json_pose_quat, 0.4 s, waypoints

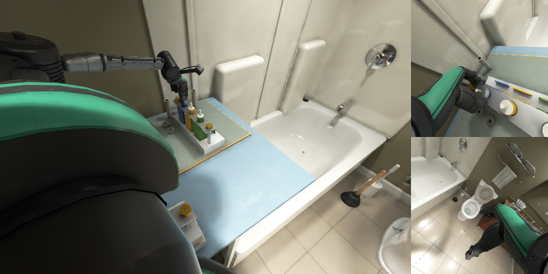R 423 -420 512, 0 0 -100, 100 0 0, 96, tips 15 -12 123, 21 106 124, 4 106 125, -13 107 122, -28 104 102. L 414 640 164, -1 1 -100, -68 -73 0, 29, tips 15 -24 124, 24 -68 125, 6 -68 125, -10 -43 56, -22 -42 51. Base. Head 50 42. Camera 68 64 554, 46 57 -69, 76 -65 -3
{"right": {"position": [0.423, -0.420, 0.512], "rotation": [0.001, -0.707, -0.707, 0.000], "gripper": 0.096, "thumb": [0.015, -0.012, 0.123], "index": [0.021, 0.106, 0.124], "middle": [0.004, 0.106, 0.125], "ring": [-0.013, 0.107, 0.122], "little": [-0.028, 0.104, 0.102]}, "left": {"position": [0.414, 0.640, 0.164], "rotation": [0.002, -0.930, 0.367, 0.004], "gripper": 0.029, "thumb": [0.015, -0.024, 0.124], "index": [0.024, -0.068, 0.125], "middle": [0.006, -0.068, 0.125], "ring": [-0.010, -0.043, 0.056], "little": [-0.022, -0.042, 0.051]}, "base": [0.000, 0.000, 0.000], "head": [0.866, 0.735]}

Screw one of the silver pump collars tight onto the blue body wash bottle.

{"left": {"position": [0.415, 0.640, 0.165], "rotation": [0.000, -0.884, 0.467, 0.001], "gripper": 0.025, "thumb": [0.015, -0.025, 0.124], "middle": [0.006, -0.067, 0.125], "ring": [-0.011, -0.043, 0.055], "little": [-0.021, -0.041, 0.051]}, "head": [0.864, 0.733]}
